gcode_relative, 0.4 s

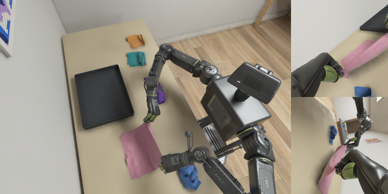R 459 -113 893, 58 29 -76, -26 95 16, 0, tips 13 40 125, 22 49 125, 4 47 126, -13 47 122, -27 49 110. L 467 133 897, 21 -10 -97, -97 14 -22, 0, tips 15 -39 125, 20 -50 125, 3 -47 125, -13 -47 122, -28 -49 109. Base. Camera 618 275 1835, -18 -49 -85, -94 33 0

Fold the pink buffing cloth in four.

T1 G91 G1 X-21.0 Y2.1 Z-0.9 A-0.2 B1.0 C-0.7 S0.0
T2 G91 G1 X-21.9 Y0.9 Z-2.0
